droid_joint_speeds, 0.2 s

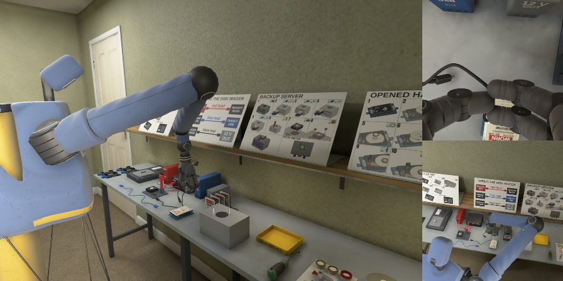R joints 115 26 -124 122 -59 4 -103, 643 -80 99, 6 1 -100, 25 -97 0, 0, tips 0 -9 159, 15 4 161, -15 5 159. Torso joints 621. Base. Camera 142 -1267 621, 47 86 -18, 87 -48 -3

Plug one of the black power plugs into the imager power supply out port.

[-0.15, 0.05, -0.09, -0.15, 0.07, -0.10, -0.20, 1.00, 0.000, 0.000, 0.000, 0.000, 0.000, 0.000, 0.000, 0.000, 0.000, 0.000, 0.000, 0.000, 0.00]
